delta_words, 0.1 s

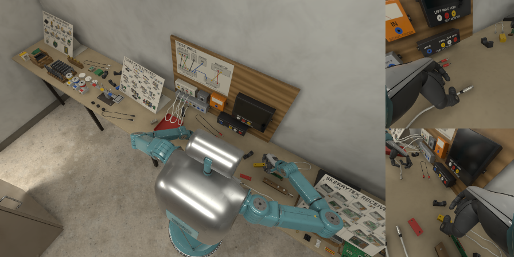R 433 1236 528, -26 97 1, 3 0 100, 10, tips 18 29 106, 18 65 108, 6 43 74. L 86 1375 738, 33 89 -32, -70 0 -71, 10, tips 17 -29 106, 17 -65 108, 7 -43 74. Base. Camera 1418, 0 84 54, 100 -1 0

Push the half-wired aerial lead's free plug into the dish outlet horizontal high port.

R right 0 close 1t500500500i500500500m500500500 L right 9 down 16 near 15 tipaway 0 open 1t500500500i500500501m499500500 B500500500
